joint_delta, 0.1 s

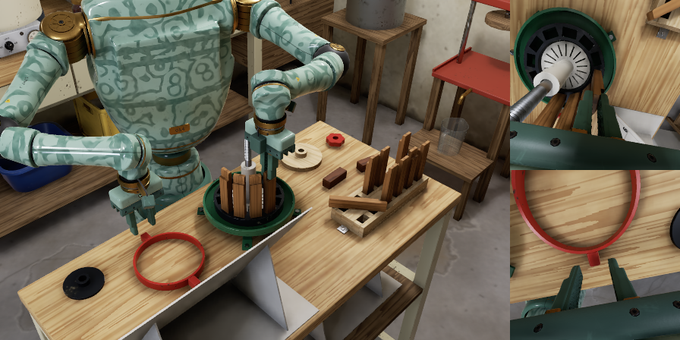R joints 73 41 -79 107 -145 110 8, 455 -181 58, 0 0 -100, 35 -94 0, 38. L joints 86 25 -72 89 125 -128 -142, 521 111 172, 0 -1 -100, 93 36 0, 9. Torso joints 316. Base. Camera 1391 -283 921, -73 30 -61, 39 92 -1

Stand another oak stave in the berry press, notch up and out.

L499501500500500500499517 B500500500
